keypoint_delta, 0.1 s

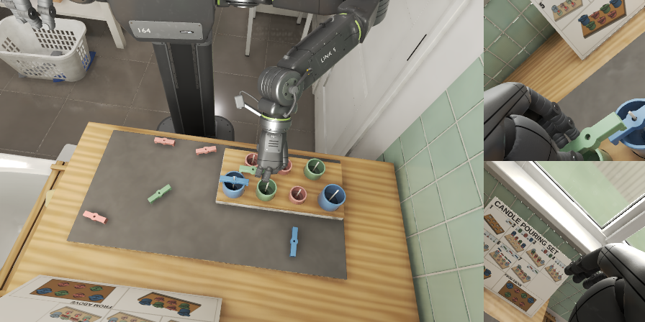R -191 206 325, -5 99 -10, -20 -11 -97, 81, tips 13 -10 103, 18 89 104, 3 90 105, -11 90 102, -24 88 86. L 82 575 295, 0 100 1, 5 -1 100, 9, tips 12 -28 105, 21 -49 106, 5 -51 105, -8 -35 49, -18 -35 44. Base. Camera 713, 5 87 48, 100 -6 0

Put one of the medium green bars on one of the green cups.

R500500500 L539517485502500491501500509t503490497i499506499m500504499r499499499l500501501 B500500500
